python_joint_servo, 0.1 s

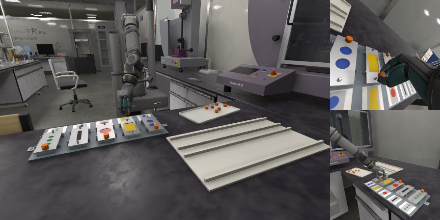R joints 12 9 2 124 116 -22 -95, 479 -122 866, 5 -4 -100, 77 -64 7, 10, tips 13 28 104, 18 52 105, 3 49 105. Torso joints 459. Base. Camera 1146 -219 1112, -87 34 -35, 37 93 -1
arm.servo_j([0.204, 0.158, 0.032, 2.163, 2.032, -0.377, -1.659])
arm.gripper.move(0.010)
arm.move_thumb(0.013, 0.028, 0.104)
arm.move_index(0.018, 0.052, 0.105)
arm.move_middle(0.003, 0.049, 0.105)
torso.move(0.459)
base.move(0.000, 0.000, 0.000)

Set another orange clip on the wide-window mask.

arm.servo_j([0.203, 0.179, 0.018, 2.163, 1.990, -0.358, -1.618])
arm.gripper.move(0.000)
arm.move_thumb(0.014, 0.039, 0.101)
arm.move_index(0.017, 0.044, 0.103)
arm.move_middle(0.003, 0.047, 0.104)
